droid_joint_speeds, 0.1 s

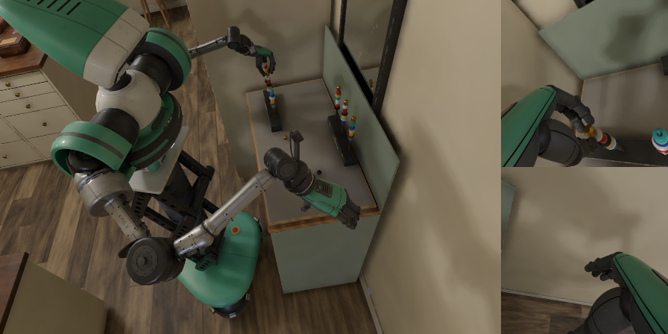R joints 70 41 -57 95 -131 83 -136, 578 -173 1158, 0 0 -100, 100 0 0, 96, tips 15 -12 123, 21 106 124, 4 106 125, -13 107 122, -28 104 102. L joints -47 35 55 134 38 -77 44, 266 521 1046, 7 -5 -100, -67 -74 -1, 14, tips 15 -33 124, 25 -64 125, 6 -61 125, -10 -43 56, -22 -42 51. Torso joints 394. Base. Camera 580 -575 1865, -25 57 -78, 96 23 -14

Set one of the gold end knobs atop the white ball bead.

[0.00, 0.00, 0.00, 0.01, 0.00, 0.00, 0.01, 0.00, 0.000, 0.000, 0.000, 0.000, 0.000, 0.000, 0.000, 0.000, 0.000, 0.000, 0.000, 0.000, 0.000, 0.000, 0.000, 0.16, 0.27, -0.26, 0.02, -0.40, -0.57, 0.64, 0.73, 0.000, 0.000, 0.000, 0.000, 0.000, 0.000, 0.000, 0.000, 0.000, 0.000, 0.006, 0.026, 0.005, 0.006, 0.021, 0.000, 0.000, 0.000, 0.00]
